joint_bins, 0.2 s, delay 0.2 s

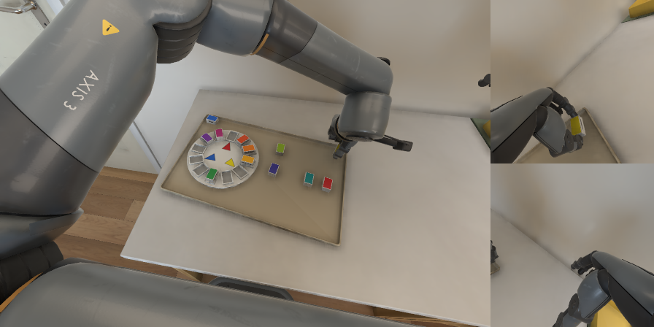R joints 2 88 21 118 82 -78 28, 519 -419 1025, 0 0 -100, 100 0 0, 96, tips 17 -13 122, 29 106 123, 6 107 125, -18 107 121. L joints 115 14 -107 77 -98 52 -95, 523 -181 828, 0 0 -100, -98 18 0, 16, tips 16 -24 123, 26 -69 125, 6 -44 69, -13 -40 61. Torso joints 531. Camera 122 12 1275, 56 10 -82, 17 -99 0

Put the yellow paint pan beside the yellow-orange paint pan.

128 128 128 128 128 128 128 255 128 128 128 128 128 128 128 128 128 128 128 128 139 141 119 157 133 147 177 4 128 128 128 128 128 128 128 128 127 128 127 127 129
